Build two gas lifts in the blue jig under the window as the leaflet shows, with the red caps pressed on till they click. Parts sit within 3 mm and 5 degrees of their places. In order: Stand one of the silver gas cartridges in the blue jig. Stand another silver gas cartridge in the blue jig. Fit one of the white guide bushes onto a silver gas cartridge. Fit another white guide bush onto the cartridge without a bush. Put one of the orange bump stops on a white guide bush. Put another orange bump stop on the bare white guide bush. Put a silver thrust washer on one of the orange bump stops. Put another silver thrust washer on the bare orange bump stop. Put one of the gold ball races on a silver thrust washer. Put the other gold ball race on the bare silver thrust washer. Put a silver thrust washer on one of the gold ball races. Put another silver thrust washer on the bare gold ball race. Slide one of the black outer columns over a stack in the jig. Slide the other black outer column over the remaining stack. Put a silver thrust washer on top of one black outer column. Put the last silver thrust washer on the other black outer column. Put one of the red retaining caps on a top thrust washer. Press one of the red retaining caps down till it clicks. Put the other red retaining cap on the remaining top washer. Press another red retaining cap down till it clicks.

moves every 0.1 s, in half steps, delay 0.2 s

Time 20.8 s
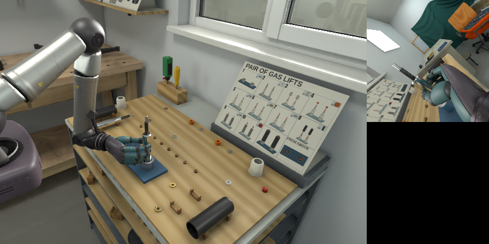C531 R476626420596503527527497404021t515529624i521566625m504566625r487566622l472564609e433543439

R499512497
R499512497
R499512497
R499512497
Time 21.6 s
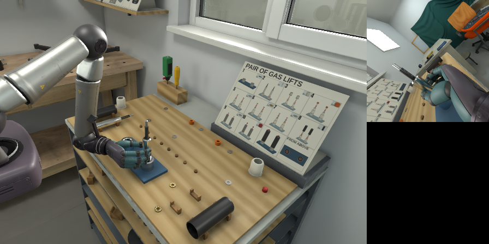C531 R476630420596503527527497404021t515529624i521566625m504566625r487566622l474564609e434547440

R499498497m500491496l496500500
hold
hold
hold
R499498497
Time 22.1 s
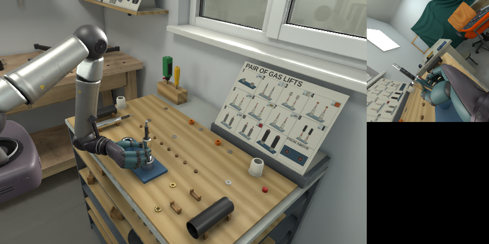C531 R476630420596503527527497404021t515529624i521565625m504566625r487566622l474564609e434547440

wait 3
Rt501527490i499485495m500492497
R499500497t500514496i499493498m500496499r501498499l498500500
R499502497t500499500i500501500m500501500r500501500l500501500
Rt500498500i501502500m500502500r500503500l500503500
Rt500496500i501504500m500504500r500505500l500503500
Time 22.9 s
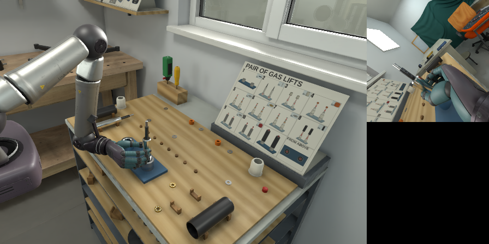C531 R476630420596503527527497404022t515529624i521566625m504566625r488565621l474564609e434547440

Rt500492500i500508500m500508500r500507500l499511500
Ri500506500m500505500r500505500l498511500
R499500497t500496500i500502500l498510500
Rt499500500l499502500
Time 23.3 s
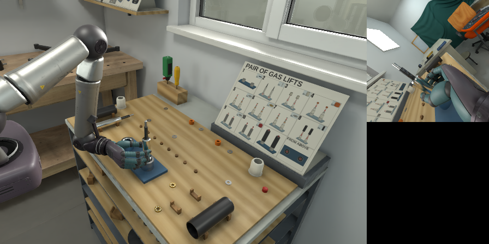C531 R476630420596503527527497404032t515524625i521571625m504570625r488571622l475569609e434547440

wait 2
Rl500499500
hold
R489492495
R472482492
R450474497497498508500
